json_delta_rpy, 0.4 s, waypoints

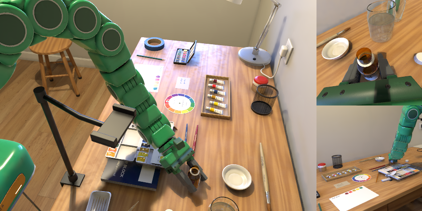R 688 206 27, 73 -46 -51, -53 -85 0, 43. Camera 650 -233 725, -14 73 -67, 98 20 1

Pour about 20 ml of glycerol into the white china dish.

{"arm": {"position": {"x": 1.5, "y": 0.2, "z": 32.0}, "rotation": {"roll": -3.1, "pitch": 1.1, "yaw": 3.1}, "grip": 0.38}}
